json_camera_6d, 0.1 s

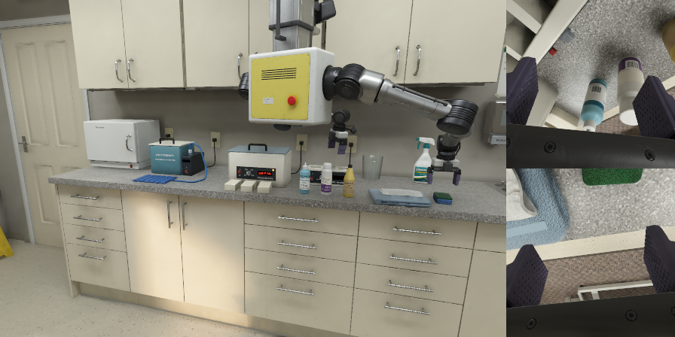R 854 58 1338, 1 98 22, 97 5 -25, 94. L 444 -105 1581, -5 93 38, 26 37 -89, 93. Base. Camera 459, 0 -98 -21
{"right": {"position": [0.854, 0.058, 1.338], "rotation": [0.254, -0.213, 0.944, 0.967, 0.048, -0.249], "gripper": 0.094}, "left": {"position": [0.444, -0.105, 1.581], "rotation": [0.964, -0.056, 0.260, 0.262, 0.374, -0.890], "gripper": 0.093}, "base": [0.000, 0.000, 0.000]}

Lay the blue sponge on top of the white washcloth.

{"right": {"position": [0.855, 0.064, 1.313], "rotation": [0.287, -0.211, 0.934, 0.958, 0.055, -0.282], "gripper": 0.094}, "left": {"position": [0.443, -0.105, 1.581], "rotation": [0.964, -0.056, 0.260, 0.262, 0.375, -0.889], "gripper": 0.093}, "base": [0.000, 0.000, 0.031]}
